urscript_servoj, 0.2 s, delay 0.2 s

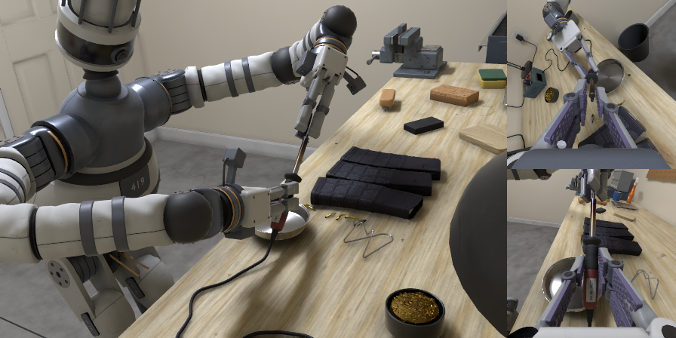R joints 120 51 78 92 -17 -47 95, 480 -66 81, 10 94 -33, 99 -5 16, 20. L joints 114 37 115 81 -57 -77 -84, 473 49 159, 4 -79 -61, -70 41 -58, 14. Torso joints 401. Camera 853 -731 499, -48 76 -43, 86 50 -9
servoj([2.0888, 0.8973, 1.3652, 1.6007, -0.2972, -0.8143, 1.6643]) # right
rq_move(212) # right
servoj([1.9852, 0.6522, 2.0118, 1.4138, -0.9899, -1.3516, -1.4701]) # left
rq_move(225) # left
set_torso([0.401])

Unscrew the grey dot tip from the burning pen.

servoj([2.0856, 0.8412, 1.3646, 1.4936, -0.2645, -0.9395, 1.6766]) # right
rq_move(255) # right
servoj([1.9030, 0.6336, 2.1347, 1.4268, -1.0706, -1.4099, -2.3287]) # left
